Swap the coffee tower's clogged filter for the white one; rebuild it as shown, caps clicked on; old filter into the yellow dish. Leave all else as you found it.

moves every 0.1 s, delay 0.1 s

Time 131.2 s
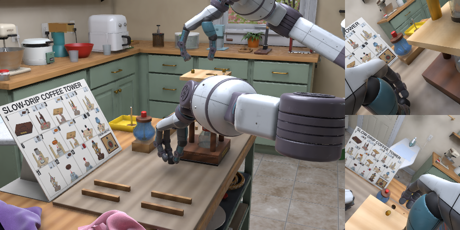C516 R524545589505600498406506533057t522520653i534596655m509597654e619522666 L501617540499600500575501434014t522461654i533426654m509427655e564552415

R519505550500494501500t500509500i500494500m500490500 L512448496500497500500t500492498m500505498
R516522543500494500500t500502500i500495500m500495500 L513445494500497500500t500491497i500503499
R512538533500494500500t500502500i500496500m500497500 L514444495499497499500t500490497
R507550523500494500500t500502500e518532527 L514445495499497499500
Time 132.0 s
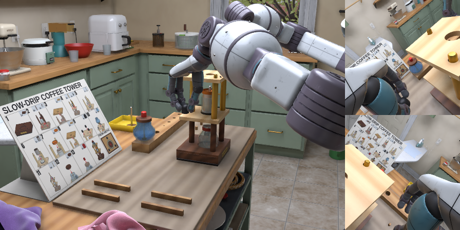C516 R533576612502600500401502516038t521528653i534586655m509586654e636544690 L513572537499600501580501441013t522460653i534426654m509427655e569541413

R503557509500495501500e511533514 L525451514499496499500
R503556508500495501500t500501500e511530512 L529456522499496500500
R503555508500495501500e511532511 L532460527500497500500
R504553507500495501500e510530509 L533467531500497500500t499493498
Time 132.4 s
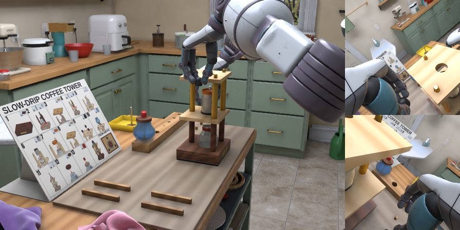C516 R534596615501600500400501510037t522529653i534586655m509587654e640554695 L523555544499600500583501444013t522460653i534426654m509427655e569532417

R503550507500495501500e513528510 L531474531t499492497i499503499m500506497
R502538506500496501500e509520506 L524481525499498499500t500491497e496474522
R501525504 L516487517
R501513501499499500500 L507495507t500492498
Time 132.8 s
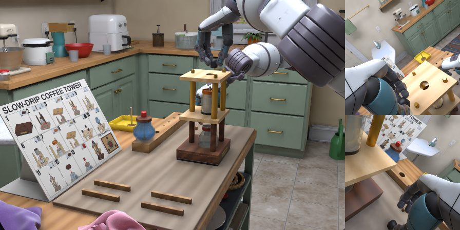C516 R535616618500600500400500504037t522529653i534586655m509587654e644566698 L535544556500600500585500447013t522460653i533426654m509427654e567517428

hold
R500499499 L500500499t499493498i500502499m499505498
hold
Li500502500
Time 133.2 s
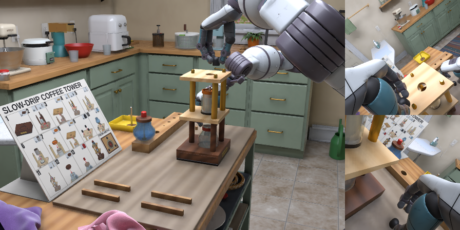C516 R535616617500600499400500503037t522529653i534586655m509587654e645567698 L535544556500600500585500447014t522461653i534426654m509427654e567516429

Lt500493499
hold
hold
hold
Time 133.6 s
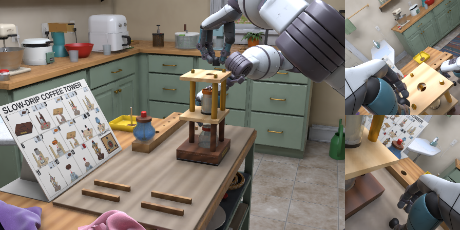C516 R535616618500600499400500503037t522529653i534586655m509587654e645567698 L535544556500600500585500447014t521461653i534426655m508427654e567516429

R500500501 L500506502
L501512504501500500500
L501515505
L501514504
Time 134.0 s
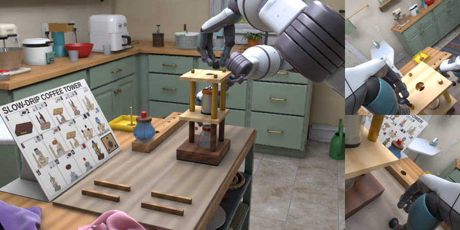C516 R535616618500600499400500503037t522529653i534586655m509587654e645567699 L536547557500600501585500447014t521461653i534426655m508427654e567517429

L500512503
L500510501
L500509500
L500507500
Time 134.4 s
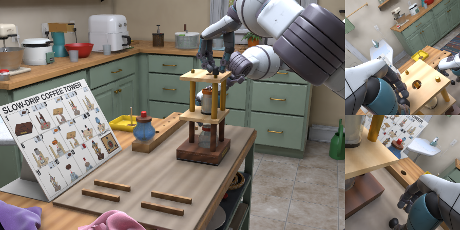C516 R535616618500600499400500503037t522529653i534586655m509587654e645567699 L536552558500600501585500447014t521461653i534426655m508427654e566518429

L500504500
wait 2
L500500500
L500501500t500491498i499503499m500506498
L500503500t501484495i498506498m500509496
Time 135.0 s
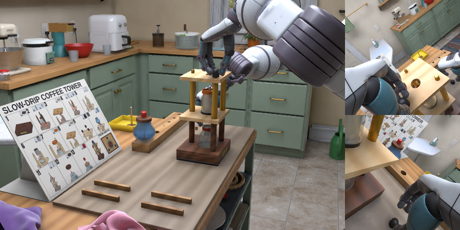C516 R535616618500600499400500503037t522529653i534586655m509587654e645567699 L536553558500600501585500447014t521461653i534426655m508427654e566519429

L500506500t501479493i498509497m500511495
L500508500t501481494i499508497
L500509500t501480494i499509497
L500512500500500500500t501478492i498510496m499513494
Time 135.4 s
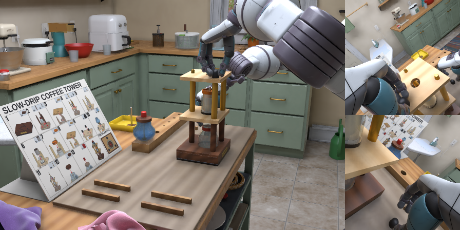C516 R535616618500600499400500503037t522529653i534586655m509587654e645567699 L536555558499600501585501447012t522459653i534427654m509427654e566519428

L499514500t502475491i498510496m499514494
L499514500t503473490i498511496m499513494
L499514500
hold
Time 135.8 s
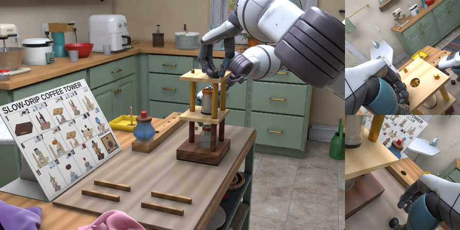C516 R535616618500600499400500503037t522529653i534586655m509587654e645567699 L536555558498600502585502447011t522459653i534427654m509427654e566519428

hold
L499510500
L499507500
L499504500
L499501500e497502501
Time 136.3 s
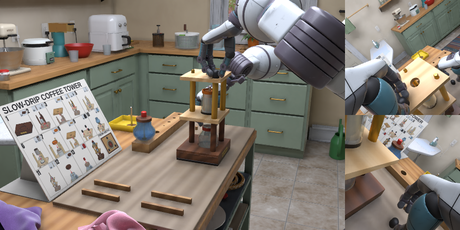C516 R535616618500600499400500503037t522529653i534586655m509587654e645567699 L536555558499600502585502447011t522459653i534427654m509426654e566519428

hold
hold
L500501500t502477492i498510497m499513495
Lt502474490i498511496m499514494
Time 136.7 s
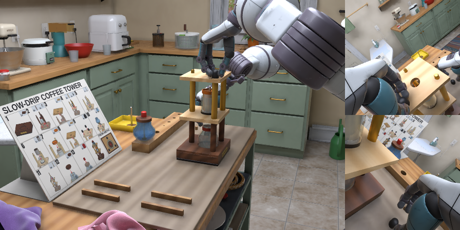C516 R535616618500600499400500503037t522529653i534586655m509587654e645567699 L536555558499600501585501447011t522459653i534427654m509426654e565520428

R500501500 Lt502480493i498509497m499511496
R500506500501500500500 Lt501493498i499503499m500504499
R500512500 L500500500t500501500i500499500m500499500
R500518501
R500522501 L500499500i500499500m500499500
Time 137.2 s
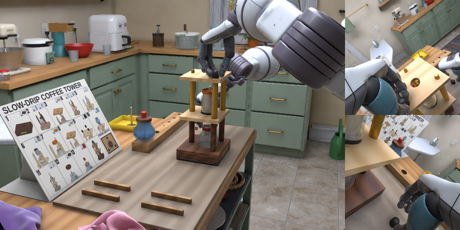C516 R535618618500600500400500503037t522529653i534586655m509587654e645568698 L536555558499600501585501447013t522460653i534426654m509426654e565520428

R500520501 L500495500t500500499i500499500m500499500
R500515500 L500488500t500502500i500497500m500497500
R500507500 L500480500t500506500i500492500m500491500
L501475500t499510500i500489500m500489500
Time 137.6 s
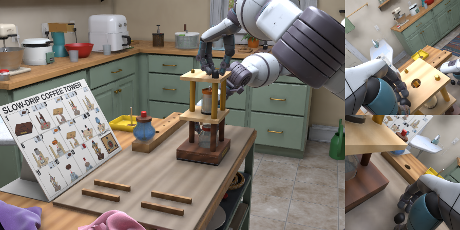C516 R535627618500600500400500503037t522529653i534586655m509587654e645573699 L536552558500600501585501447018t522462653i534423654m509423654e566518429

L501478500t499508500
L500485500
L499493500
Li499500500
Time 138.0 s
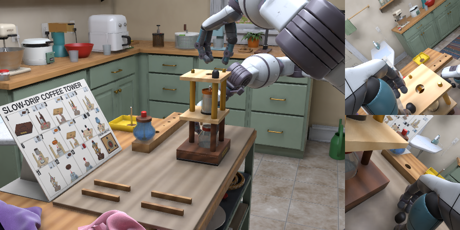C516 R535627618500600500400500503037t522529653i534586655m509587654e645573699 L536543558500600501585501447037t521471653i534413654m509413654e567515430

hold
hold
Rt500501500i500498500m500498500
Rt500505500i500495500m500495500
L500500500
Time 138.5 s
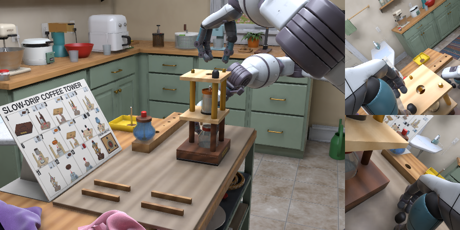C516 R535627618500600500400500503034t522530653i534585655m509585654e645573699 L536543558500600501585501447037t521471653i533413654m509413654e567515430

Rt500504500i500495500m500495500
Rt500504500i500495500m500495500
Rt500504500i500495500m500495500
Ri500495500m500495500
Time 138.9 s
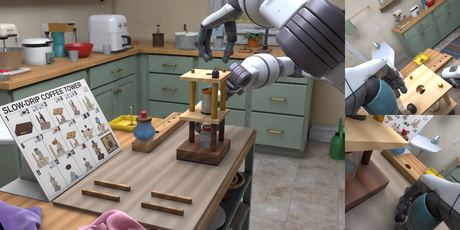C516 R535627618500600500400500503022t522536653i534578655m509578654e645573699 L536543558500600501585501447037t521471653i533413654m509413654e567515430

Rt500504500i500495500m500495500
Rt499504500i500495500m500495500
Rt499504500i500494500m500495500
Rt500502499i499499499m500499499
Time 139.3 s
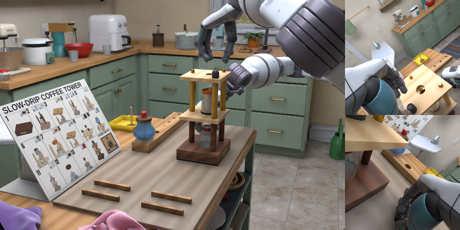C516 R535627618500600500400500503015t521538654i534573655m509574655e645573699 L536543558500600501585501447037t521471653i533413654m509413654e567515430

Rt501505498i499498498m500498498
Rt501509497i499497498m500497498
Rt501510498
hold
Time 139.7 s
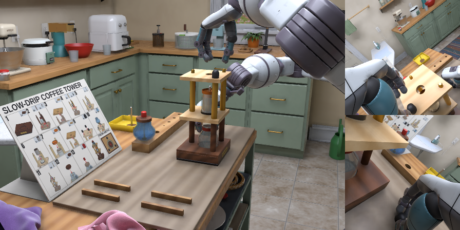C516 R535627618500600500400500503014t522539653i534574654m509574654e645573699 L536543558500600501585501447037t521471653i533413654m509413654e567515430

hold
Ri499495499m499496498
hold
hold
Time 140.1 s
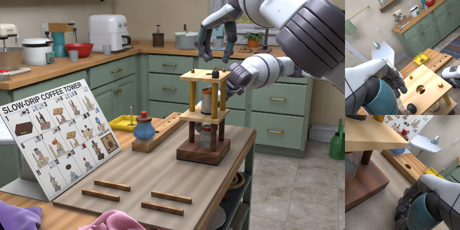C516 R535627618500600500400500503014t522540653i534574655m509574654e645573699 L536543558500600501585501447037t521471653i533413654m509413654e567515430

R500491500e500492500 L492500497502499499500t500504500i500495500m500495500
R500481500e500487500 L482501494504498498500t500508500i500492500m500492500
R501470498500501500500e500482500 L468504490507498496500t500511500i500489500m500489500
R504465497 L458508488510497495500t500512500i500489500m500489500
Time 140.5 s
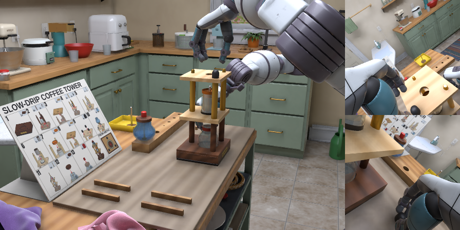C516 R535622618500600500400500503013t522540653i534574655m508573654e645570699 L531543557501600505586501449048t521476653i533408654m510407654e567517429

R507455495500502500500 L452515490513496494500t500512500i500489500m500489500e494533486
R510449494500503500500 L451521494514496494500t501511500i500489500m499489500
R512445494500503500500e500471497 L454529499514496494500t501511500i500489500m499489500
R513444493500503499500e500468496 L458534504514495494500t500511500i500489500m500489500
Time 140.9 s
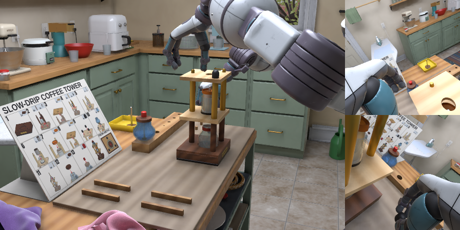C516 R539603616499600500400499507013t522540653i534574655m508573654e645562698 L512550554510597522589502454076t521490653i533394654m509394654e565528423

R513444493500503499500e500467495 L463539508514495495500
R512444493501503500500e501468495 L466541511513495495500
R512446491501503500500e499469493 L468544512513496495500m500499500
R511446487500503499500e495467489 L469544513513496495500
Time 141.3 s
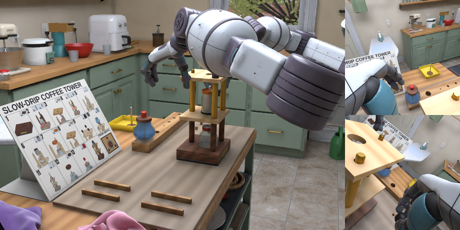C516 R544580613499600501401499511013t522540653i534574655m508573654e646549697 L497566559516590540592502460094t521499653i533385654m509385654e562538422

R508447480500503499500 L468544513513496495500
R506450473500503499500 L469544513513495495500
R502455466500504500500 L469544513513495495500
R499461461500504500500e477466472 L469544513513496495500
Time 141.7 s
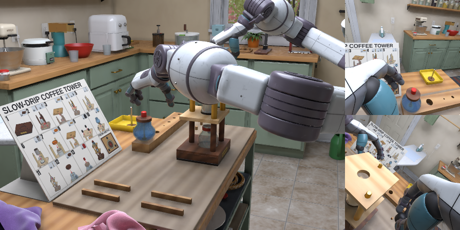C516 R547556602500600500401500516013t522540653i534574655m508573654e640532689 L483586565521579558594500466094t521500653i533385654m509385654e556547425

R497467457500503500500e475468469 L471542513513496495500
R496473458500502499500e476472469 L474538511511496495500
R497481467500502500500e481480475 L480529509509497497500
R497488478e488487483 L487519507506498498500
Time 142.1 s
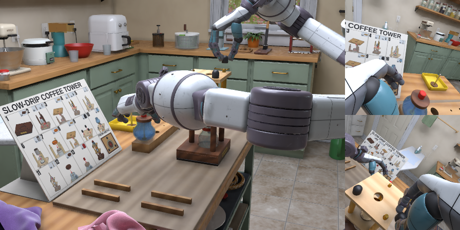C516 R546544586500600500402500520013t522540653i534574655m508573654e630521676 L472601570523567570595498470094t521500653i533385654m509385654e551554430

R499494490 L494509504
R500498498500500500500m500497499 L499502503501499500500
R501500501
hold
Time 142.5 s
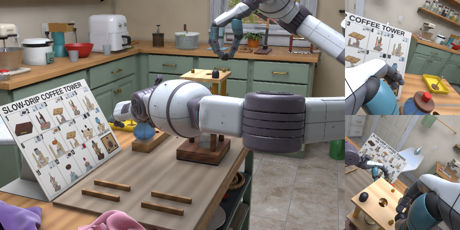C516 R546543583500600500402500521013t522540653i534574655m508574654e629519674 L470603571523565572596498471094t521500653i533385654m509385654e550555431

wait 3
R500500500 L500500500
hold
hold
R499506498
R498512497
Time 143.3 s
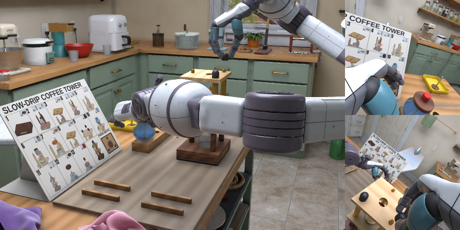C516 R546543583500600500402500521013t522540653i534574655m508574654e628519674 L470603571523565572596499471094t521500653i533385654m509385654e550555431

R498515497
R499513498
R500511499
R500510500
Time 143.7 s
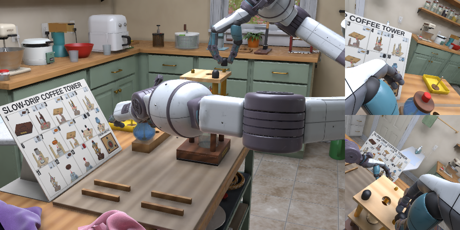C516 R545548582500600500402500521013t522540653i534574655m508574654e627522674 L470603571523565572596498471094t521500653i533385654m509385654e550555431

R500509500
R500507500m501498500
R500504500
hold
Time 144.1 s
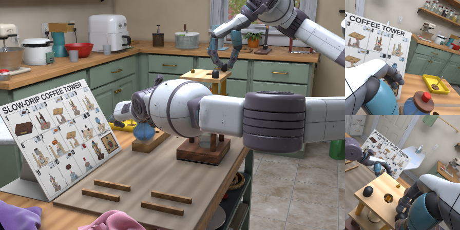C516 R545552582500600500402500521014t522540653i534574655m509574654e627524675 L470603571523565572596498471094t521500653i533385654m509385654e550555431

hold
hold
R500503500t501515495i498491497m499494497
R500506500t502524491i497487495m499489495
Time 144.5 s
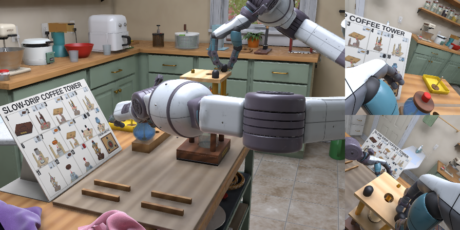C516 R545552582500600500402500521014t522540653i534574655m509574655e627524675 L470603571523565572596499471094t521500653i533385654m509385654e550555431

R500508500t503526490i497486494e501500501
R500509500t503526490i497484494m499488495
R499512500
R499514500
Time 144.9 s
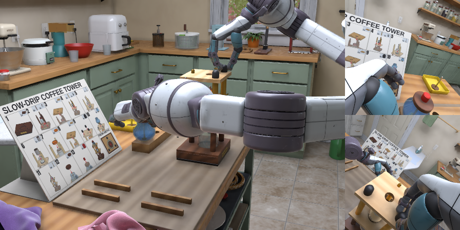C516 R545554582499600500402499521011t521542652i534573654m508573654e627524676 L471602571523565572596499471094t521500653i533385654m509385654e550555431

R499514500i498486495m500487495
hold
R498514501
hold
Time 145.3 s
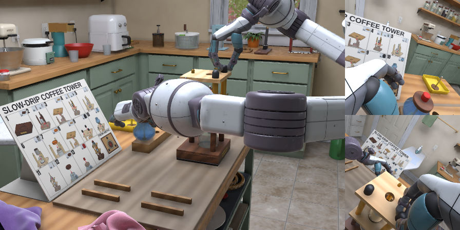C516 R546554582499600500402499521011t522542652i535573654m509573654e627524676 L471603571523565572596499471094t521500653i533385654m509385654e550555431

R498510500
R499507500
R499504500
R499501500
R499501500
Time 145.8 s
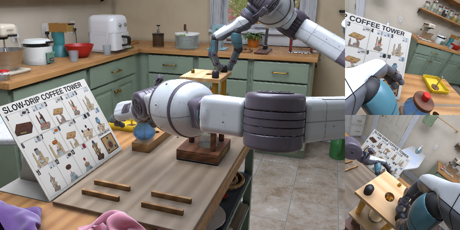C516 R545554582499600500402499521011t522542652i535573654m510573654e627524676 L470603571523565572596499471094t521500653i533385654m509385654e550555431

hold
hold
R499501500t502520494i497489497m499490496
R499500499t501507498i499496499m500497499
Rt500499500i500501500m500501500
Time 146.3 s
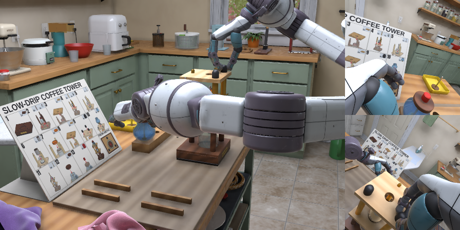C516 R545554582500600500402500521011t521541652i535573654m510573654e627524675 L470603571523565572596499471094t521500653i533385654m509385654e550555431

R500499500
R500493500i500501500m500501500
R500484500t500500499i500501500m500501500
R501473502t500498500i500503500m500503500e505486496
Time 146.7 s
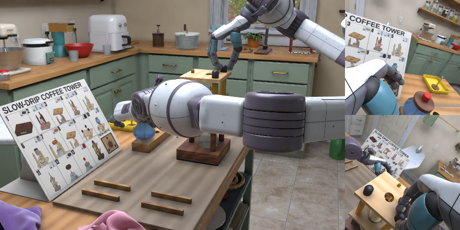C516 R545552582500600500402500521015t521539652i535575655m510574655e627523675 L470603571523565572596498471094t521500653i533385654m509385654e550555431

R504467507t500493501i500507500m500508500
R513470519500499500500t500490501i499510500m500511500
R519480533500498500500i499509500m500509500
R517500541500497500500e530513529
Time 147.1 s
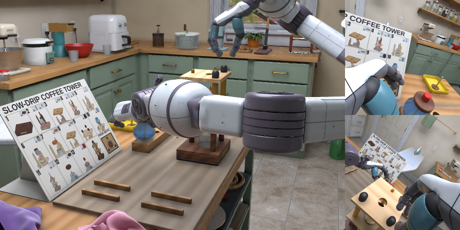C516 R548540587500600501402500520031t521532653i534583655m510583655e634520678 L470603571523565573596499471094t521500653i533385654m509385654e550555431

R511519541500497500500e528521530
R502535534500497499500e521528527
R496543527500497499500e514531522
R492548522500497499500e510533519
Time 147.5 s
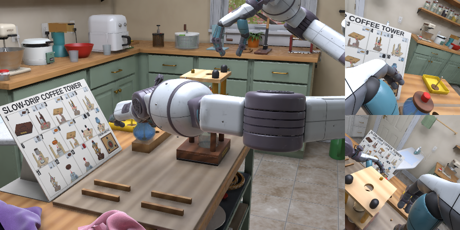C516 R552546601499600500401499516037t521529653i534587655m510586655e642527687 L470603572523565572596499471094t521500653i533385654m509385654e550555431

R492549520500498500500e510531517
R492549520500498500500e509531515
R492549520500498500500e509532514
R491549520500497500500e510531513
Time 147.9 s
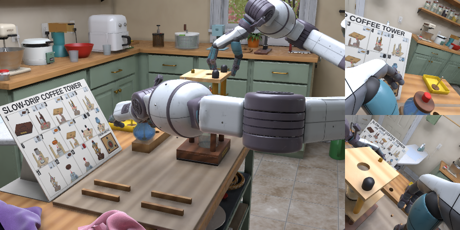C516 R548569611500600500401500512037t521529653i534587655m510586655e646543696 L470603571523565572596499471094t521500653i533385654m509385654e550555431

R491550520e510530512
R491548519500498500500e511528511
R491549519500497500500e511528510
R491549519500497501500e510528508
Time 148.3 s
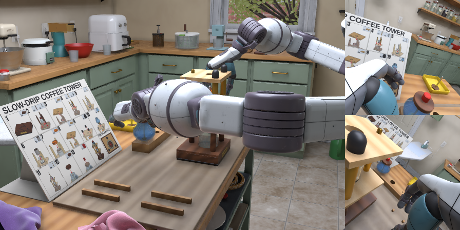C516 R545587618501600501400500509037t521529653i534587655m510586655e649552699 L470603571523565572596499471094t521500653i533385654m509385654e550555431

R491548520500498501500e511529508
R492546519499498500500e511526507
R493541517499498500500e509522505
R495531513e506517503
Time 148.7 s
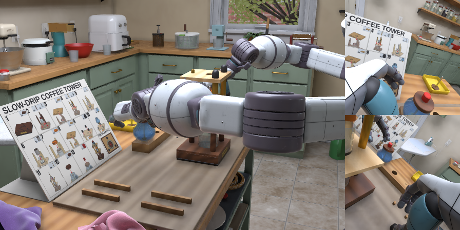C516 R541609627501600500400501505037t521529653i534587655m510587655e654566703 L470603571523565572596499471094t521500653i533385654m509385654e550555431

R497521508501499501500e503511501
R498510503e502504501
hold
hold
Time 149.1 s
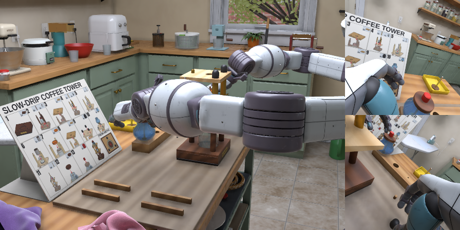C516 R540616630500600501400500503037t521529653i534587655m510587655e655569703 L470603571523565572596498471094t521500653i533385654m509385654e550555431

hold
R500505502499500500500
R500512503
R500519504
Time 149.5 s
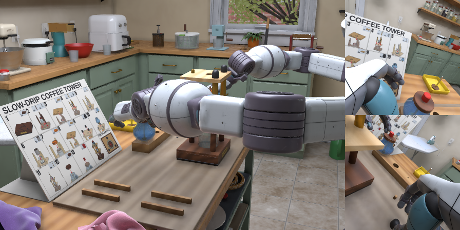C516 R540617630500600500400500503037t521529653i534587655m510587655e655569703 L470603571523565572596499471094t521500653i533385654m509385654e550555431

R500522504
R500520502
R500514500
R500507500
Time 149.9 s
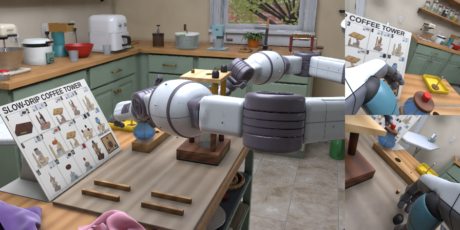C516 R540625631500600500400500503037t521529653i534587655m510587655e656573704 L470603571523565572596498471094t521500653i533385654m509385654e550555431

hold
hold
hold
Rt500503500i500496500m499496500
Rt500505500i500495500m499495500
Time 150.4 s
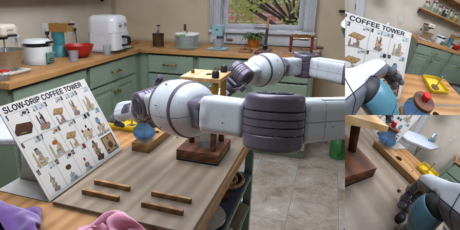C516 R539627631500600500400500503036t521530653i534586655m509586655e657575704 L470603571523565572596498471094t521500653i533385654m509385654e550555431

Ri500494500m500495500
Rt500504500i500494500m500495500
Rt500503500i500494500m500495500
Rt500503500i500494500m500495500
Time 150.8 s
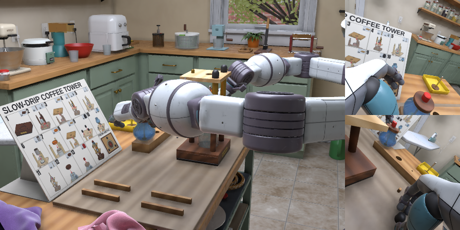C516 R539627631500600500400500503023t522535653i534579655m509579655e657575704 L470603571523565572596498471094t521500653i533385654m509385654e550555431

Rt500503500i500494500m500495500
Rt500504500i500494500m500495500
Rt500504500i500494500m500495500
Rt500499500i499499500m500495500
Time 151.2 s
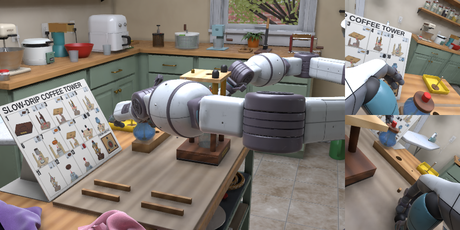C516 R539627631500600500400500503016t522537653i534573655m509574655e657575704 L470603571523565572596498471094t521500653i533385654m509385654e550555431

Rt500502499i499497499m500499499
Rt500506498i499496498m500498498
Rt501511497i499495498m500498498
Rt501508498i499496499m500498499
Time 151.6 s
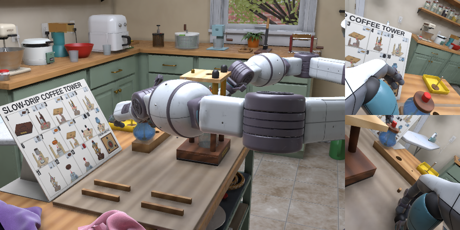C516 R539627631500600500400500503014t521537653i534572655m509573654e657575704 L470603571523565572596498471094t521500653i533385654m509385654e550555431

hold
Rt501507499
hold
hold
